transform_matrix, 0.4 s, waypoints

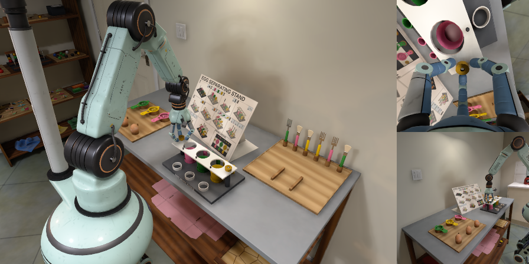R 405 130 937, -1 -1 -100, -52 86 0, 32, tips 0 -24 146, 20 12 146, -21 12 146. Base. Camera -199 -613 1596, 58 60 -55, 71 -70 -2
matrix: -0.856 -0.517 -0.005 0.405 -0.517 0.856 -0.008 0.130 0.009 -0.004 -1.000 0.937; gripper: 0.032; thumb: 0.000 -0.024 0.146; index: 0.020 0.012 0.146; middle: -0.021 0.012 0.146
base: 0.000 0.000 0.000

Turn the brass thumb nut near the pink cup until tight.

matrix: -0.128 -0.992 0.002 0.405 -0.992 0.128 -0.002 0.130 0.002 -0.002 -1.000 0.937; gripper: 0.024; thumb: 0.000 -0.019 0.146; index: 0.017 0.010 0.146; middle: -0.017 0.010 0.146
